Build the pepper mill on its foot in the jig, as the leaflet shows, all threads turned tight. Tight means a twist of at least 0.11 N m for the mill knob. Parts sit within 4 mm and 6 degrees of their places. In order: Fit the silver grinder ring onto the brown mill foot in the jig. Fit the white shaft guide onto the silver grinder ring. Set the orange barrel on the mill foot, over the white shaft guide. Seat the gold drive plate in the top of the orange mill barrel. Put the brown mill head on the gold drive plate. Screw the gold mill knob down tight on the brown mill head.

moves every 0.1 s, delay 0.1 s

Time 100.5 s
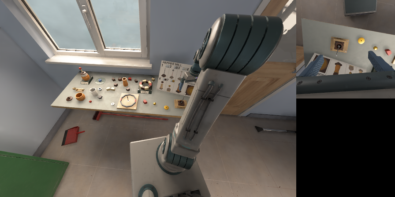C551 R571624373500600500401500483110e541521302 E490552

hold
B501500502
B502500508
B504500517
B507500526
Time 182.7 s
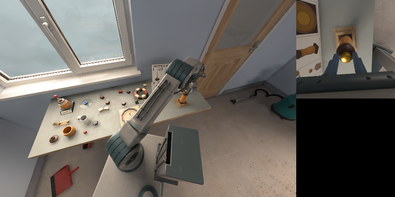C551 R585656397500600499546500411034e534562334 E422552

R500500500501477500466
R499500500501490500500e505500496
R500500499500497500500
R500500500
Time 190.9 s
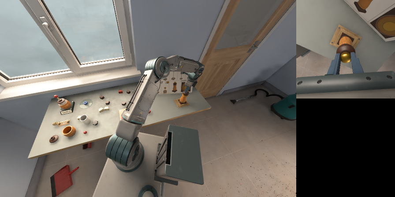C551 R585656397500600500577500563024e511570356 E422552

R500501500500557500500
R500501500500557500500
R499501500499557501500
R499501499499557501500e493512508
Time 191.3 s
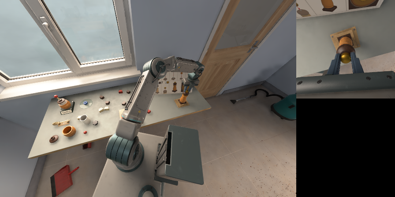C551 R585656397500600500597500475024e508574359 E422552

R499501499500554500500
R499501500500540500500
R499501500500525500500
R499500500500512500500
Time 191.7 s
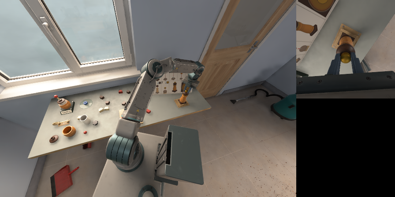C551 R585656397500600500566500425024e506577361 E422552

hold
R499500501500501501500
hold
hold
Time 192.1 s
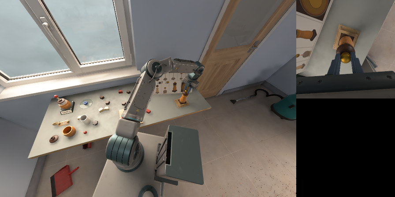C551 R585656397500600500564500423024e506577361 E422552

R499501500500511500500
R499501500500520500500
R499501500500516500500
hold
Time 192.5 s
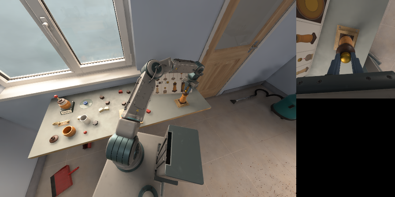C551 R585656397500600500549500413024e506578362 E422552

hold
R500499500500501500521
R500497500
R500488500500498500500
R499476500501496500540
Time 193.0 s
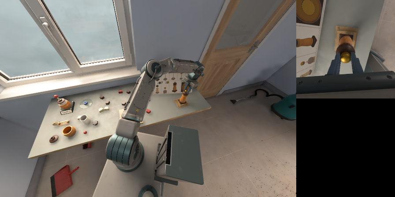C551 R585655396500600499549499413024e505577361 E422552

R497465495501493500540
R493463489500491500532
R487467483500489500500
R483473479500489501500
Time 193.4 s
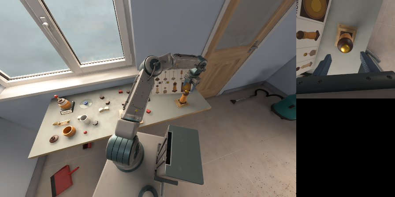C551 R582640392500600500560500420070e501567358 E422552

R485480482500491501500e483480493
R491487487499493500500
R495494494
hold
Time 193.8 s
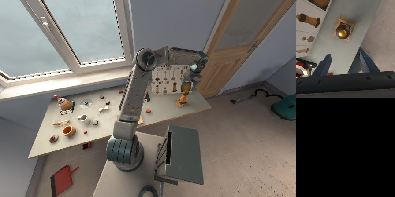C551 R577634387500600500568500426070e496560355 E421552

hold
hold
hold
hold
